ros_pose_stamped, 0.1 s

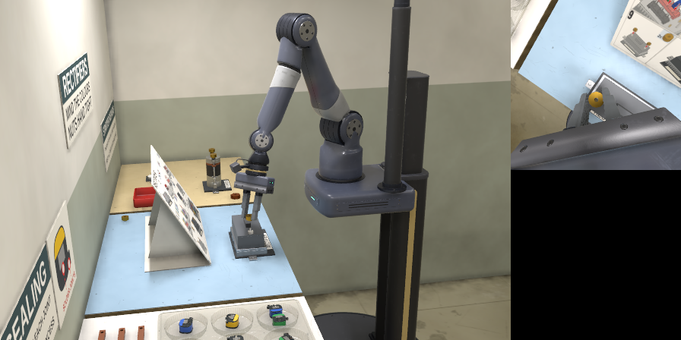R 398 193 129, 21 24 -95, 76 -65 1, 24. Base. Camera 605 1718 771, -14 -94 -31, -99 16 -2
pose: {position: {x: 0.3977, y: 0.1934, z: 0.1293}, orientation: {x: -0.895, y: -0.415, z: -0.150, w: 0.065}}
gripper: {position: 0.0241}
base: {forward: 0.0000, left: 0.0000, turn_left: 0.000}

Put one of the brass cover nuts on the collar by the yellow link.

pose: {position: {x: 0.3965, y: 0.1923, z: 0.1253}, orientation: {x: -0.895, y: -0.415, z: -0.150, w: 0.065}}
gripper: {position: 0.0012}
base: {forward: 0.0000, left: 0.0001, turn_left: 0.000}
